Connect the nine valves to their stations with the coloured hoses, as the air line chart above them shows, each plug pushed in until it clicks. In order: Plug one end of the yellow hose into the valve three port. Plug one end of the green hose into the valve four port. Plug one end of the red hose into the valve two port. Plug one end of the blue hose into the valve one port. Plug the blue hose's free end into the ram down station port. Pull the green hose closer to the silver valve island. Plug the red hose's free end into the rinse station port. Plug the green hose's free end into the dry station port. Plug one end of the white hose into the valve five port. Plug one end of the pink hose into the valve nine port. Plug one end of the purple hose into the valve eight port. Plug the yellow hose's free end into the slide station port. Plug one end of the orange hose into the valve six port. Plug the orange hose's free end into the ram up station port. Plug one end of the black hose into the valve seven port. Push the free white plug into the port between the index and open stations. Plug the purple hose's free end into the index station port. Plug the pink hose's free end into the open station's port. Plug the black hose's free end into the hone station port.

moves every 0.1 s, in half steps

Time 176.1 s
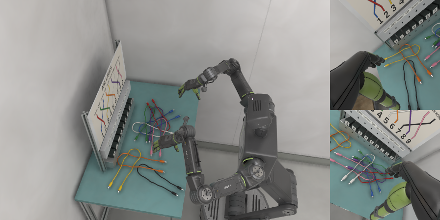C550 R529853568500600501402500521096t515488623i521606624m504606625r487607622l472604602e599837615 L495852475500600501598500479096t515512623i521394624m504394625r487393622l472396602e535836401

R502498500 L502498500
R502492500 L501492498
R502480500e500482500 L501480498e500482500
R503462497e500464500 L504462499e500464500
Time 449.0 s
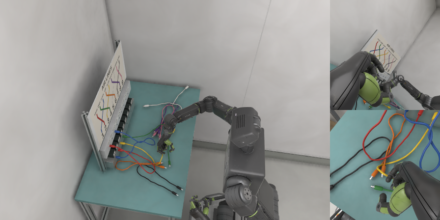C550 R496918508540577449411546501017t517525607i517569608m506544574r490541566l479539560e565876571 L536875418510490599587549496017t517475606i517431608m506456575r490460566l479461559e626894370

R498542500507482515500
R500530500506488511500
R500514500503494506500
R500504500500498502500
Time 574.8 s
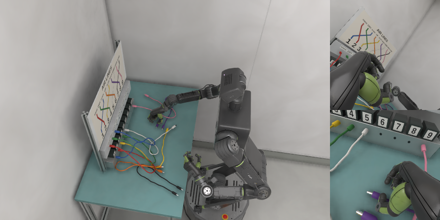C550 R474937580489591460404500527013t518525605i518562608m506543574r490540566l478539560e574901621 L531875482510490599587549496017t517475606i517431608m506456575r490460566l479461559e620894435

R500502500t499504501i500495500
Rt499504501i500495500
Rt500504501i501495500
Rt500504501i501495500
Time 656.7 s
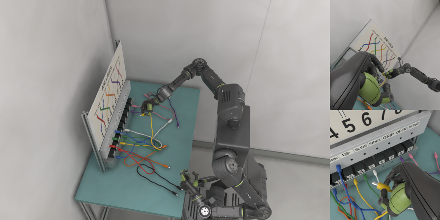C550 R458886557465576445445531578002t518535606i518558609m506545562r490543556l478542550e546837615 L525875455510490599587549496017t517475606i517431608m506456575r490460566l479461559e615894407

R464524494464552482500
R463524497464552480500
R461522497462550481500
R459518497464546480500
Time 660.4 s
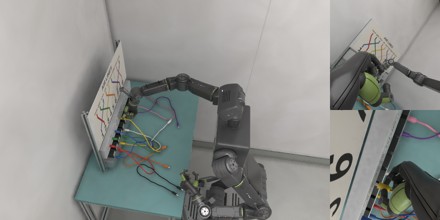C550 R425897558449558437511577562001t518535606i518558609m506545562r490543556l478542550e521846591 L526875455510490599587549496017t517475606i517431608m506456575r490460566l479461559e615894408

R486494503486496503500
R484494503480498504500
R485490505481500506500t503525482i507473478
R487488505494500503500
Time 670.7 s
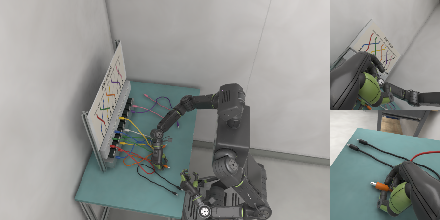C550 R491940496541589481457500410006t518531606i518560608m506543574r490540566l479539559e530884582 L525875454510490599587549496017t517475606i517431608m506456575r490460566l479461559e615894408

Rt499504500i500495500
Rt499499500i500499500
Rt500510496i502491495m500500498r500500499l500501499
Rt502520489i504482488m500500497r500500497l501501498
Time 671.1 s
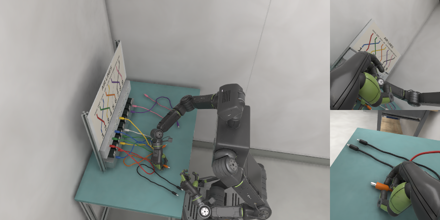C550 R491940496541589481457500410003t518533606i519557607m507543573r490540565l479539559e530884582 L525875454510490599587549496017t517475606i517431608m506456575r490460566l479461559e615894408

R502502502t503526484i505477482m500500497l501500497
R502494502t503525484i505477483m500500497r500500497l501500497
R502486502t503525484m500500497r500500497
R500474502t503523485i505478484m500500497r500500497l500500498
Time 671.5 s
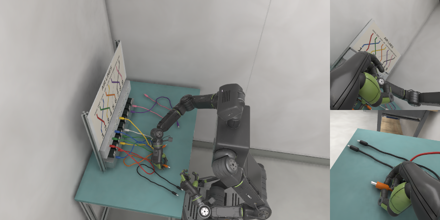C550 R491938496541589481457500410001t518535606i519558608m507543569r490540561l479539555e530884582 L525875454510490599587549496017t517475606i517431608m506456575r490460566l479461559e615894408

R500464502t502519488i504481487m500500497r500500497l500500498
R502454502t501515492i503484491m500500497r500500497l500501498
R502452500t501511494i503488493m500500497l500501498e490476512
R502456500m500500497r500501497l500501498e490476510
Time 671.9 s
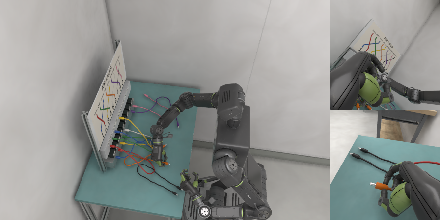C550 R491929496541589481457500410001t517534606i524557608m507543566r490540558l479540553e529880584 L525875455510490599587549496017t517475606i517431608m506456575r490460566l479461559e615894408

R502466502m500500497l500501498
R500478502
Rm500501499r499501499l500501499
hold
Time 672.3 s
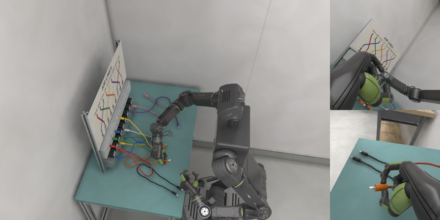C550 R491926496541589481457500410000t516535606i527556607m507544563r490541556l478541551e528878586 L525875455510490599587549496017t517475606i517431608m506456575r490460566l479461559e615894408

R502498500t505512493i494489493r499502500
hold
hold
Ri501488494r500501499
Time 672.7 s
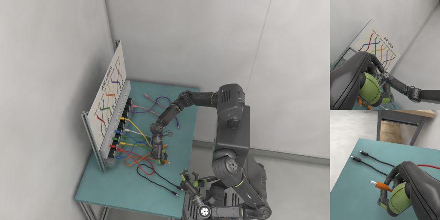C550 R491925496541589481457500410002t519534606i518557608m507544563r490543556l478542551e528878586 L525875454510490599587549496017t517475606i517431608m506456575r490460566l479461559e615894408

hold
hold
R506488499498500500500
R512476498
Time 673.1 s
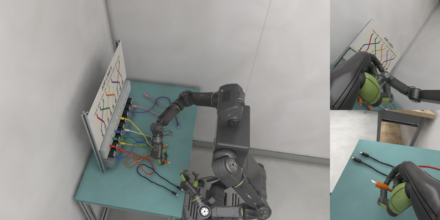C550 R491925496541589480457500410002t520534606i518558608m507544563r490543556l478542551e528877586 L525875454510490599587549496017t517475606i517431608m506456575r490460566l479461559e615894408

R518466497
R522458496498502502500
R526448495
R530440495496502503500
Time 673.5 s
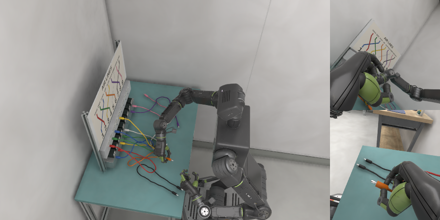C550 R496914494539589479456498410002t520534606i518558608m507544563r490543556l478542551e529875589 L525875455510490599587549496017t517475606i517431608m506456575r490460566l479461559e615894408

R531432494494504503500
R533424494494506503500t501511495
R531418494495508505500e500464524
R524412496493510505500
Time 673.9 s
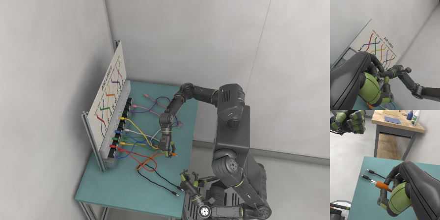C550 R503898493534590473451492413002t520534606i518558608m507544563r490543556l478542551e529869594 L525875455510490599587549496017t517475606i517431608m506456575r490460566l479461559e615894408

R518412499489514504500
R514412501489516504500
R509412502487518505500
R505410503484520503500
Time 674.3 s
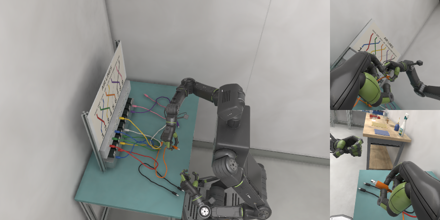C550 R504878492527588460441482421002t520534606i518558608m507544563r490543556l478542551e531862599 L525875455510490599587549496017t517475606i517431608m506456575r490460566l479461559e615894408

R503414506484520499500
R499412506481522497500
R497412505479522496500e510470519
R495412505477522496500
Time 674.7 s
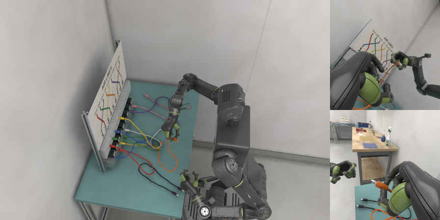C550 R504859493520580444428473436002t520534606i518558608m507544563r490543556l478542551e533856603 L525875455510490599587549496017t517475606i517431608m506456575r490460566l479461559e615894408

R493414507477522494500
R491416508474522491500
R490416510472522491500
R490416510472520491500
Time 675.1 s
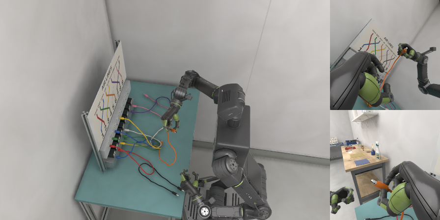C550 R502842493515568428418467452002t520534606i518558608m507544563r490543556l478542551e535852606 L525875455510490599587549496017t517475606i517431608m506456575r490460566l479461559e615894408

R488416510472518493500
R486418513472518493500
R486416515470518491500
R484416515468516492500t500511494i503488492
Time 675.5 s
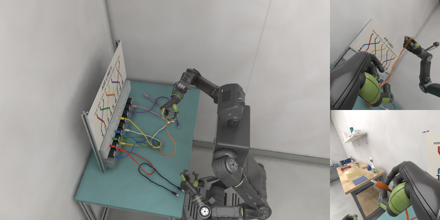C550 R498820496506547412410464474002t520534606i518558608m507544563r490543556l478542551e535849607 L525875455510490599587549496017t517475606i517431608m506456575r490460566l479461559e615894408

R483418515468514492500
R483418515468512492500
R483420515468512492500
R484424515470510491500
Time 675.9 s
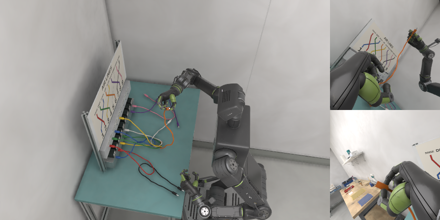C550 R494802499500525403406466491002t519534606i519558608m507544563r490543556l478542551e534848605 L525875455510490599587549496017t517475606i517431608m506456575r490460566l479461559e615894408

R486430513472508491500
R486438513474506491500e488494492
R488448510478504492500e491492494
R489456508480504493500t501514493i503485491
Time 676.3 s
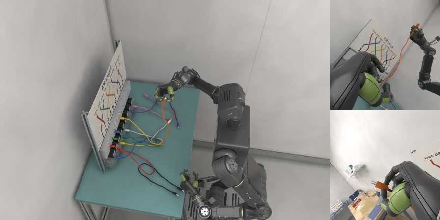C550 R491790501497509400404471500002t519534606i519558608m507544563r490543556l478542551e531846603 L525875455510490599587549496017t517475606i517431608m506456575r490460566l479461559e615894408

R493466507485502495500t501516491i503483488
R495474505489502496500t501519489i504481486
R498484502t502521487i505479485
R500494500498500500500t502523485i505477483
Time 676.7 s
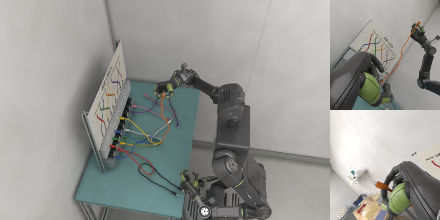C550 R490784502496500400404474504001t519534606i519557608m507544563r490543556l478542551e529845601 L525875455510490599587549496017t517475606i517431608m506456575r490460566l479461559e615894408

Rt503524484i506477481
Ri506477482
hold
hold
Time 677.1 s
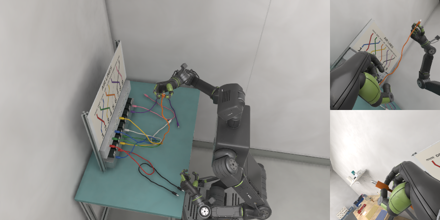C550 R490784502496500400404474504001t519535606i518557608m507544563r490543556l478542551e529845601 L525875455510490599587549496017t517475606i517431608m506456575r490460566l479461559e615894408

hold
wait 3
R500494502498500500500
R498488502496500501500
R496480503494500501500
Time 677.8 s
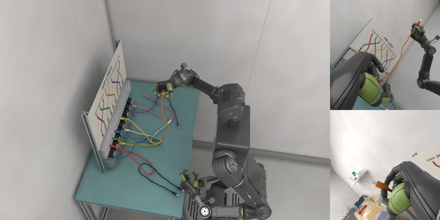C550 R489783503496498400404473504001t519535606i518557608m507544563r490543556l478542551e529845601 L525875455510490599587549496017t517475606i517431608m506456575r490460566l479461559e615894408

R495476505492500501500
R493472507490500502500
R493468507490500500500
R491464508488500500500
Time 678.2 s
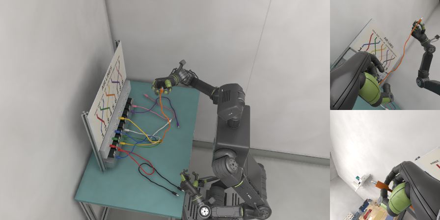C550 R487776504496491401404473506001t519535606i518557608m507544563r490543556l478542551e527845599 L525875455510490599587549496017t517475606i517431608m506456575r490460566l479461559e615894408

R491462508486500503500
R491458508487500505500
R493456507487500505500
R495456507486498503500
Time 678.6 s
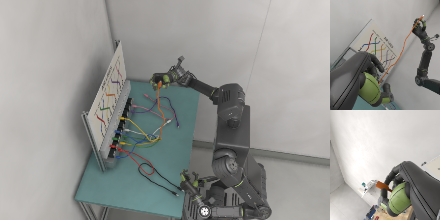C550 R485767506497481402405471509001t519535606i518557608m507544563r490543556l478542551e524844596 L525875455510490599587549496017t517475606i517431608m506456575r490460566l479461559e615894408

R496458509486498503500
R498458509486498503500
R499458506487498505500
R499462506489498504500
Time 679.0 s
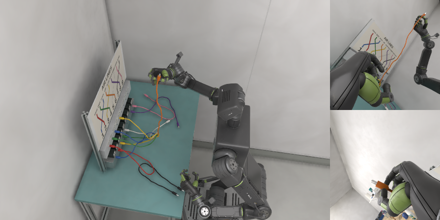C550 R485758507499471404405470510001t519535606i518557608m507544563r490543556l478542551e521843592 L525875455510490599587549496017t517475606i517431608m506456575r490460566l479461559e615894408

R499466506490498502500
R501470504490498502500e495488493
R503476504492498503500e494490491
R501482504494498503500e495500493
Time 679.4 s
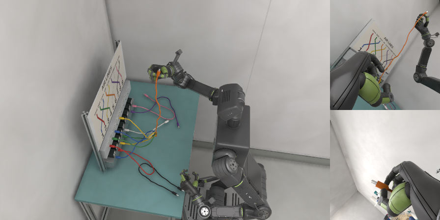C550 R484752508501465406405469510001t519535606i518557608m507544563r490543556l478542551e519841590 L525875455510490599587549496017t517475606i517431608m506456575r490460566l479461559e615894408

R501484504494498501500e494498491
Re497500496
R502496500
hold
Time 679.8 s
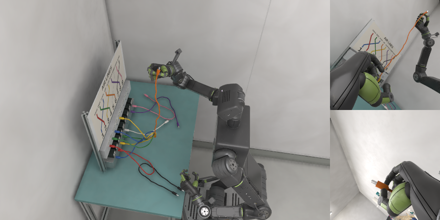C550 R484751508502464407406469510001t519535606i518557608m507544563r490543556l478542551e519841589 L525875455510490599587549496017t517475606i517431608m506456575r490460566l479461559e615894408

hold
Rt502524485i506476481
hold
hold
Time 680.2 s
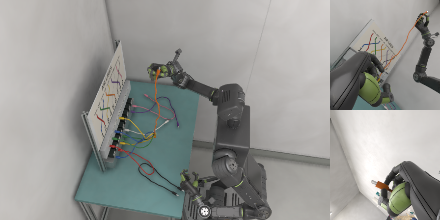C550 R484751508502464407405469510001t519535606i518557608m507544563r490543556l478542551e519841589 L525875455510490599587549496017t517475606i517431608m506456575r490460566l479461559e615894408

hold
hold
R504492499498500502500
R504486497496500503500
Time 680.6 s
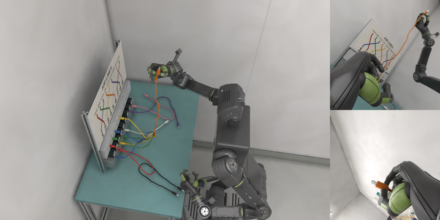C550 R484750508502463407406468510001t519535606i518557608m507544563r490543556l478542551e519841589 L525875455510490599587549496017t517475606i517431608m506456575r490460566l479461559e615894408

R503480493494498503500
R502474491492498503500
R502468491491496506500
R502466491489496506500
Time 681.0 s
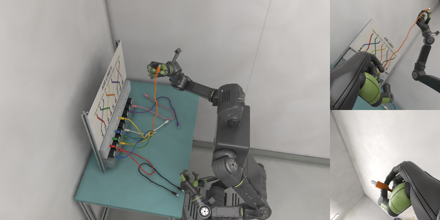C550 R485744506506458410407466510001t519535606i518557608m507544563r490543556l478542551e516839584 L525875455510490599587549496017t517475606i517431608m506456575r490460566l479461559e615894408

R502462489489498506500
R502458487489498508500
R502458489491498508500
R502464491493500505500
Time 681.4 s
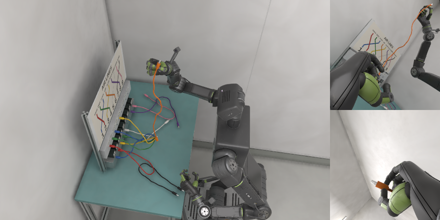C550 R485736504509452413408462511001t519535606i518557608m507544563r490543556l478542551e512836577 L525875454510490599587549496017t517475606i517431608m506456575r490460566l479461559e615894408

R503470493492500503500
R503474493492500503500
R501480496494500503500e499486494
R502486498
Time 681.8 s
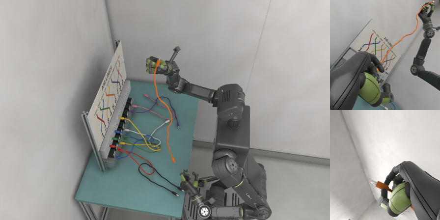C550 R485731502511449415409460513001t519535606i518557608m507544563r490543556l478542551e511833573 L525875454510490599587549496017t517475606i517431608m506456575r490460566l479461559e615894408

R502492502
R502496502
hold
hold
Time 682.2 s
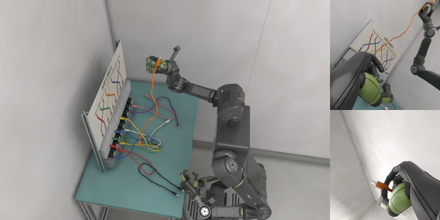C550 R485730502511449415409460513001t519535606i518557608m507544563r490543556l478542551e511832573 L525875454510490599587549496017t517475606i517431608m506456575r490460566l479461559e615894408

hold
hold
hold
hold
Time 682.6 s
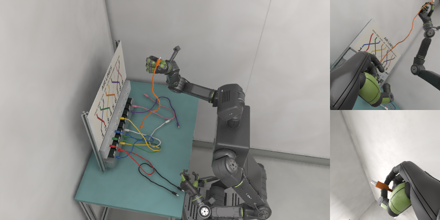C550 R485730502511449415409460513001t519535606i518557608m507544563r490543556l478542551e511832573 L525875454510490599587549496017t517475606i517431608m506456575r490460566l479461559e615894408

hold
hold
hold
R502498502500500502500
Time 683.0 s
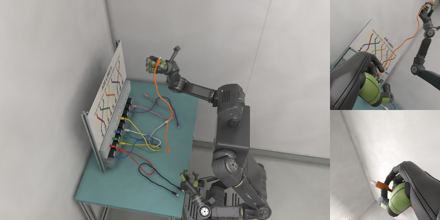C550 R485730502511449415409460513001t519535606i518557608m507544563r490543556l478542551e511832573 L525875454510490599587549496017t517475606i517431608m506456575r490460566l479461559e615894408

hold
hold
hold
hold
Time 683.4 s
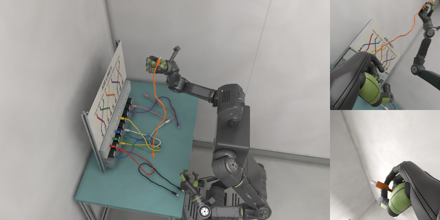C550 R485730502511449415410459513001t519535606i518557608m507544563r490543556l478542551e511832573 L525875454510490599587549496017t517475606i517431608m506456575r490460566l479461559e615894408

hold
hold
hold
hold
